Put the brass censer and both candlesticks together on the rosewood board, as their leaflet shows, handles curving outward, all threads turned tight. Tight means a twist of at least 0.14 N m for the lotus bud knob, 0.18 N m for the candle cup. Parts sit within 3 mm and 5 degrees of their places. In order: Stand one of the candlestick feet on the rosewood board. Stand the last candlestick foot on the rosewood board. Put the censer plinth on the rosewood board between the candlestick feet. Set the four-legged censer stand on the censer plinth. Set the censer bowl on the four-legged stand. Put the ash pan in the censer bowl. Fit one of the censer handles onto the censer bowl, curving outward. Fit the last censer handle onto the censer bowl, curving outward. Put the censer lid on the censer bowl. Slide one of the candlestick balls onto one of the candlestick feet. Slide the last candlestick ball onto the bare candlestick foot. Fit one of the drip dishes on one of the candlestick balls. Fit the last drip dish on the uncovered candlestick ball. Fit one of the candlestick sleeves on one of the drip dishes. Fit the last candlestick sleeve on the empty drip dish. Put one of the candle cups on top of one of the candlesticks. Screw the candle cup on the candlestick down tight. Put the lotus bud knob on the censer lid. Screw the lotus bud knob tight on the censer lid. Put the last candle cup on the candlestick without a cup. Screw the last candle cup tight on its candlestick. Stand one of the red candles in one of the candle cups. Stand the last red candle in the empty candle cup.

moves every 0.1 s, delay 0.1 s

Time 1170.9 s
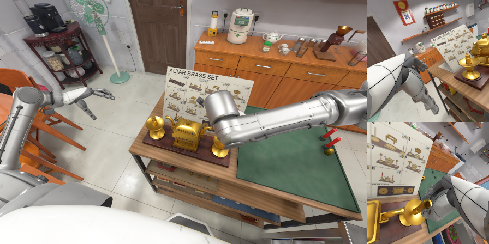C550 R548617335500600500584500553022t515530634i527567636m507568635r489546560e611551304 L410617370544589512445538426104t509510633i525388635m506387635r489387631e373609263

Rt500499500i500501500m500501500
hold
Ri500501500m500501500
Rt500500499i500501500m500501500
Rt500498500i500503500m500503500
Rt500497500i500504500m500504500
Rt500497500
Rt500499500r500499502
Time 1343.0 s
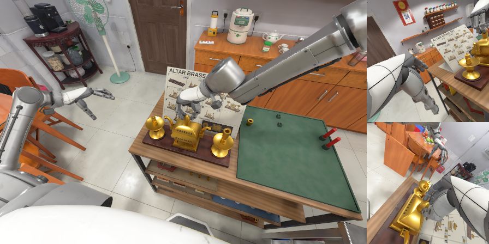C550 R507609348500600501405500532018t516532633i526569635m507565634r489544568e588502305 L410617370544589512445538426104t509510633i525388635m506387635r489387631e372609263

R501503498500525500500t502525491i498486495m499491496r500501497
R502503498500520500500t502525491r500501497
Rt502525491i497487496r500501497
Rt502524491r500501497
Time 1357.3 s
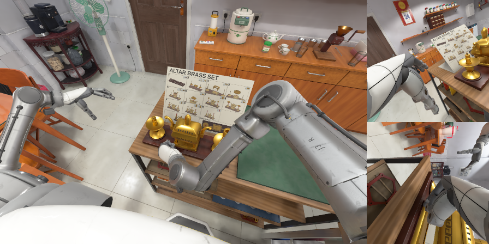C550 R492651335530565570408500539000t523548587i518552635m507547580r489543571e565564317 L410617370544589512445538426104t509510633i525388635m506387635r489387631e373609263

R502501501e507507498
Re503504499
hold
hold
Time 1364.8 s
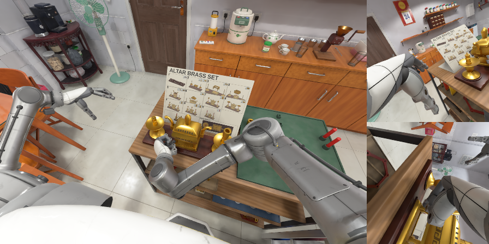C550 R491647342554545571419505558000t522548587i519549634m507547580r489543571e564590308 L410617370544589512445538426104t509510633i525388635m506387635r489387631e373609264

Ri499503501
R504499501
R504499501
R504499501i499504501
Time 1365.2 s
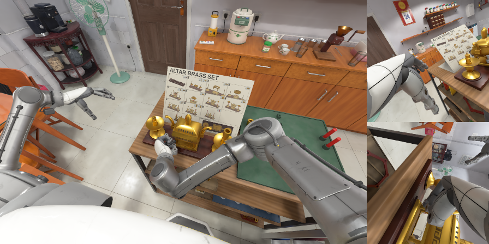C550 R492647342554545571419505558000t523548587i519550634m507547580r489543571e565590308 L410617370544589512445538426104t509510633i525388635m506387635r489387631e373609264

hold
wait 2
Ri499505502
hold
Ri499506502
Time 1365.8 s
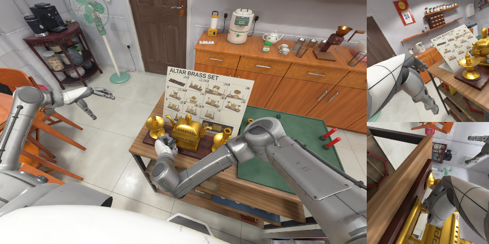C550 R492647342554545571419505558000t523548587i519550634m507547580r489543571e566590308 L410617370544589512445538426104t509510633i525388635m506387635r489387631e373609264

hold
Ri499504501
Ri499505501
R503500501i499504501
Ri499504501
R504500500i499504502
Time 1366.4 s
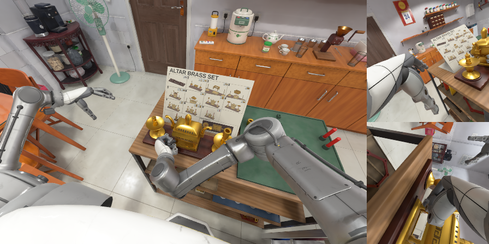C550 R492647342554545571419505558000t523548586i519552634m507547580r489543571e566590308 L410617370544589512445538426104t509510633i525388635m506387635r489387631e373609264

hold
R504500500
Ri499502501
hold
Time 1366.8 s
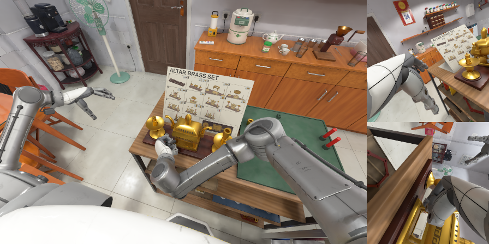C550 R492647341554545571419505558000t523548586i518553635m507547580r489543571e566590308 L410617370544589512445538426104t509510633i525388635m506387635r489387631e373609264

hold
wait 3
R501499500
R498499499
R496500499500500499500
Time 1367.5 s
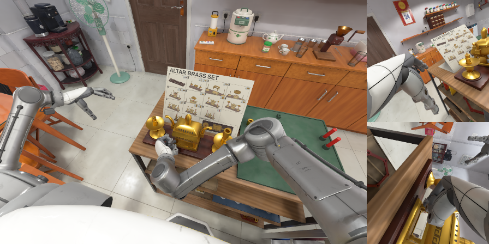C550 R492647341554545571419505558000t523548586i518552635m507547580r489543571e566590308 L410617370544589512445538426104t509510633i525388635m506387635r489387631e373609264

R495500499501500498500i500502501
R495500501502500496500i500501500
R495500502502500495500i500499500e491505497
R497499503501500496500e496507496
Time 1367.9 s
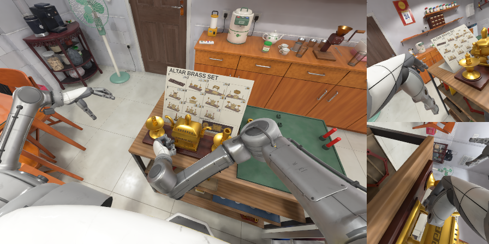C550 R490647342556543571419507559000t523548586i518553635m507547580r489543571e562590308 L410617370544589512445537426104t509510633i525388635m506387635r489387631e373609264

R500500504501500497500i500499500e500508496
R503500504e503508496
R503499503e505507496
R503499502e505507495
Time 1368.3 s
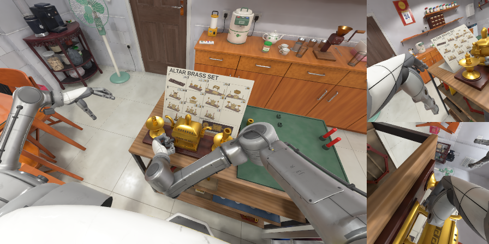C550 R490647344558539572420510559000t523548586i518552635m507547580r489543571e562593306 L410617370544589512445537426104t509510633i525388635m506387635r489387631e373609264

R502500501e504508495
hold
R501499499
hold
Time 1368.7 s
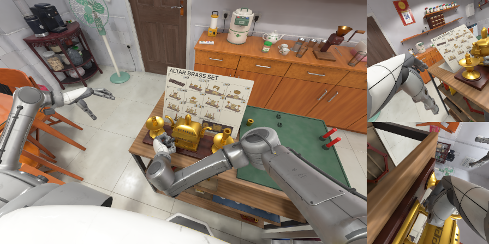C550 R490647345557539572420510559000t523548586i518552635m507547580r489543571e564596304 L410617370544589512445538426104t509510633i525388635m506387635r489387631e373609264

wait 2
R502499498
R503499498
R503499498
R503499498
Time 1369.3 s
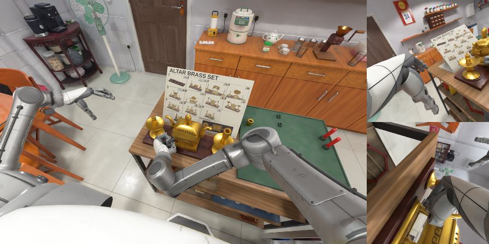C550 R491647344557539572420510559000t523548586i518552635m507547580r489543571e564596304 L410617370544589512445538426104t509510633i525388635m506387635r489387631e373609264

hold
R502499499
R503499499i500499500
hold
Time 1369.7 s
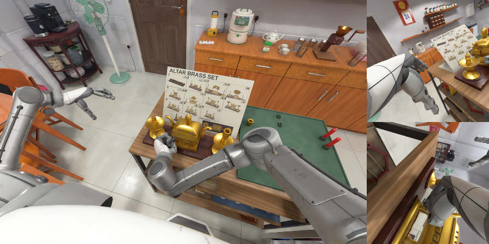C550 R492647344557539572420510558000t523548586i518553635m507547580r489543571e565596304 L410617370544589512445538426104t509510633i525388635m506387635r489387631e373609264

R503499498
Ri500497499
hold
Ri501496499
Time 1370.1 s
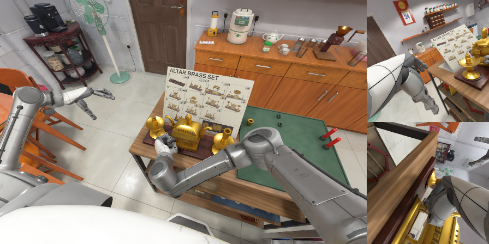C550 R492647344557539572420510558000t523548586i518554635m507547580r489543571e566596304 L410617370544589512445538426104t509510633i525388635m506387635r489387631e373609264

Ri501495498
hold
Ri501495498
Ri500498499
Ri500499500
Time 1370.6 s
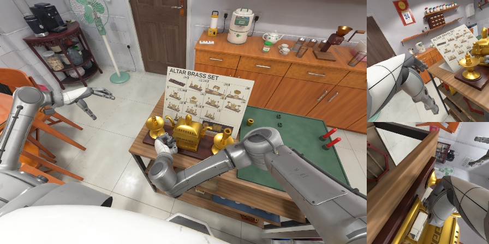C550 R492647344557539572420510558000t523548586i519552635m507547580r489543571e566596304 L410617370544589512445538426104t509510633i525388635m506387635r489387631e373609263

hold
Ri500498499
R499499499i500496499
R495499498
R493498494
R492497491e494510494
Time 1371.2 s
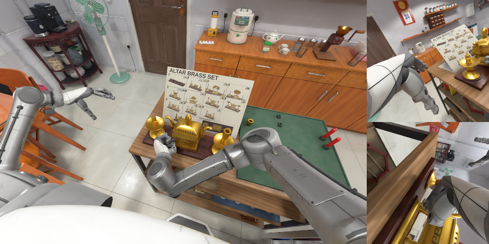C550 R491647344557539572420510559000t523548586i519549634m507547580r489543571e565597304 L410617370544589512445537426104t509510633i525388635m506387635r489387631e373609263

R491495485499500501500i500502501e495515491
R491493480498500502500e493508495
R494486479494501506500i500502501e499501499
R499481480490502510500e508500499
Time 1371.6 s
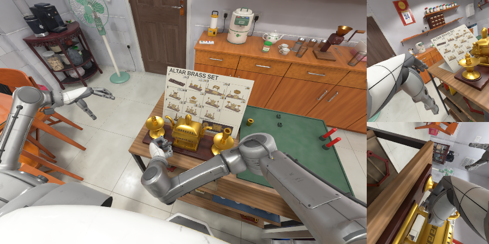C550 R487645337556542571419510558000t523548586i519551634m507547580r489543571e562600302 L410617370544589512445538426104t509510633i525388635m506387635r489387631e373609264

R504478482487503512500
R506476483487503512500
R511474486487503512500
R516473489487503512500
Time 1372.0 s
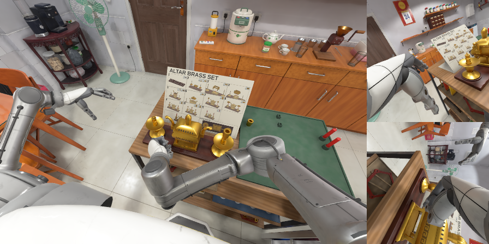C550 R488636330549564559420507560000t523548586i519551634m507547580r489543571e568602301 L410617370544589512445538426104t509510633i525388635m506387635r489387631e373609264

R523472493487503513500
R529470496487503513500e537497495
R533469498487503512500e539495494
R533469498487503512500e538495492
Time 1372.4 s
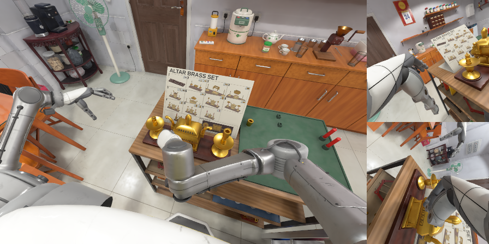C550 R498625327537583543421503562000t523548586i519551634m507547580r489543571e582602298 L410617370544589512445538426104t509510633i525388635m506387635r489387631e373609264

R533470498487503512500
R533470498487503512500
R534469499486503513500
R534470499486503513500
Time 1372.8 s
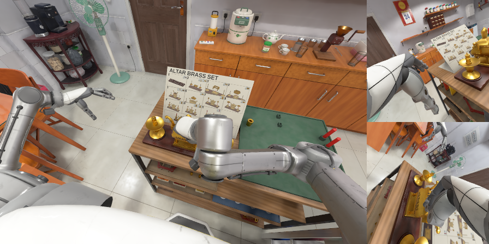C550 R512611325519596521424501565000t523548586i519551634m507547580r489543571e602599292 L410617370544589512445538426104t509510633i525388635m506387635r489387631e373609264

R533471498487503512500
R530473498488503511500
R524479498490502509500
R517485499493502506500
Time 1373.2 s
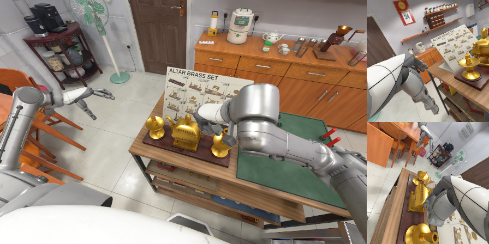C550 R523601324505600506426500567000t523548586i519551634m507547580r489543571e612597287 L410617370544589512445538426104t509510633i525388635m506387635r489387631e372609264

R510491499496501503500
R504495499
R502498499
hold
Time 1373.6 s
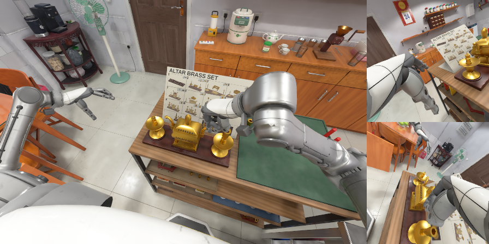C550 R526598324500600500426500568000t523548586i519551634m507547580r489543571e617595285 L410617370544589512445538426104t509510633i525388635m506387635r489387631e372609264

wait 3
Rt500500502i499504501
Rt498498519i499518504m499501512
R500499499500500501500t493481541i501534505m498515537
Rt489457544i504550501m499539550
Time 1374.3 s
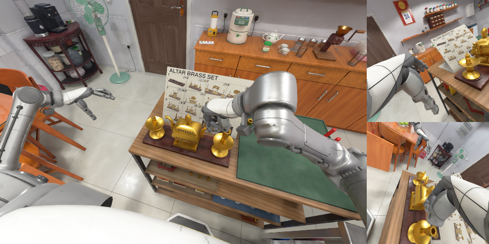C550 R527598324501600500426500568000t522548591i518555636m507547583r489543571e617594285 L410617370544589512445537426104t509510633i525388635m506387635r489387631e373609264

R501500498t489447526i506541498m501561539
Rt493462507i506526496m502545517
Rt497482498i504516496m501527502
Rt499493499m500511500
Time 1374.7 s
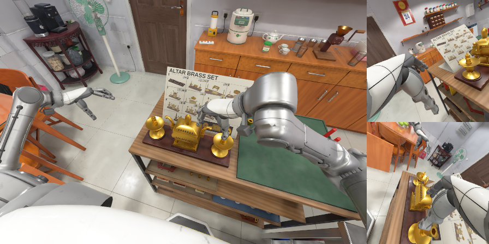C550 R526598324500600500426500568089t510497634i524603638m507602635r489543571e617595284 L410617370544589512445537426104t509510633i525388635m506387635r489387631e372609264

hold
hold
R501488499t501506501i500500499m500494500
R502475500500501500500t502510501i500497500m500490500
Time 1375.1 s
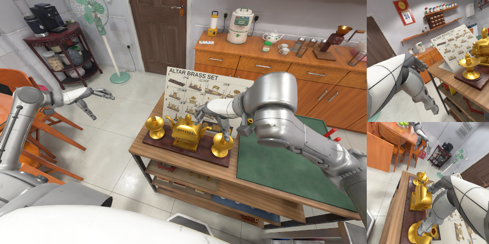C550 R526598324500600500426500568104t509490633i525609636m507612635r489543571e617595284 L410617370544589512445537426104t509510633i525388635m506387635r489387631e373609264

R508463505500502500500t502512500i500494499m500488500
R516459511500504500500t502510500i501496499m500489500
R528465519500507500500t501509500i501497498m500490500
R537476526500509500500t501509500i500496499m500490500
